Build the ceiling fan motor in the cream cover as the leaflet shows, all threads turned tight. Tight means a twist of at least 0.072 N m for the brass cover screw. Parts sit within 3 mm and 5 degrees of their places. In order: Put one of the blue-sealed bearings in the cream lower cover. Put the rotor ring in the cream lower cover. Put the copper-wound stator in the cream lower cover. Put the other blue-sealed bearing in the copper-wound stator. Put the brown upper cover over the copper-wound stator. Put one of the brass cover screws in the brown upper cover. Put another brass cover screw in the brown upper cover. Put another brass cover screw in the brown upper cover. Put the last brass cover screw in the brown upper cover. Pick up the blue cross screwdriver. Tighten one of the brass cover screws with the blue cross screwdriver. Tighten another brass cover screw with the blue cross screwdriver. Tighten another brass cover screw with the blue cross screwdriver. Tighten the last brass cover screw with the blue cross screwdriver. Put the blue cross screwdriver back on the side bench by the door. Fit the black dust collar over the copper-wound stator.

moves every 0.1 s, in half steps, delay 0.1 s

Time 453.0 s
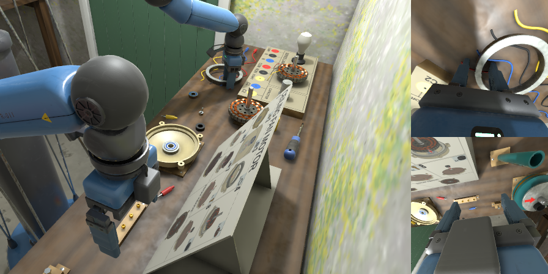C540 R475599314500600500462500408094e403563338 L530646502500600500481500598044e468553465

L500500500500500500460
L500500500500500500460
hold
L500498500500500500460
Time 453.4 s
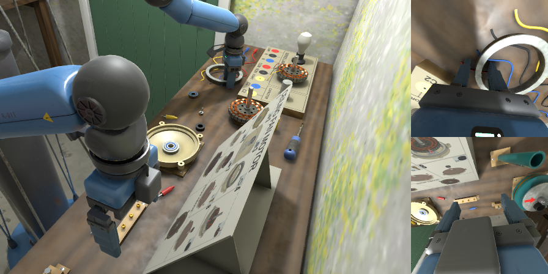C540 R476599314500600500462500408094e403563338 L530646502499600500481500598033e468553465

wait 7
L501498502
hold
L501498502
hold
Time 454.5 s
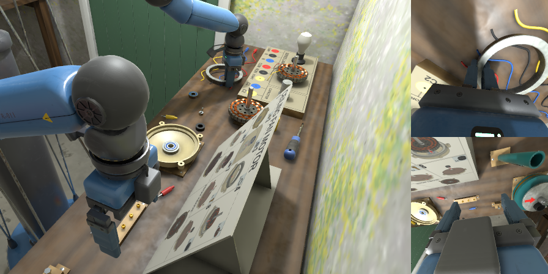C540 R476599314500600500462500408094e403563338 L530646502499600500480500598015e468553465

hold
L500488500
L499476498
L495454485502496499500
L488436461502490499500
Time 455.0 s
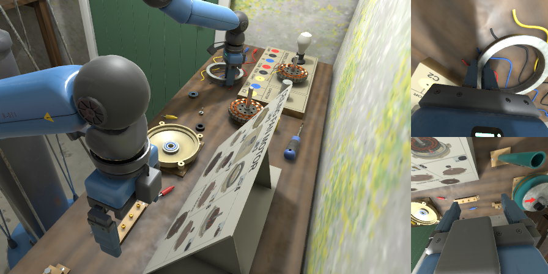C540 R476599314500600500462500408094e403563338 L530643502500600499480501598015e467554464

L478440428503486501500
L468456398503484501500
L462472385503482501500
L464480384500482500500
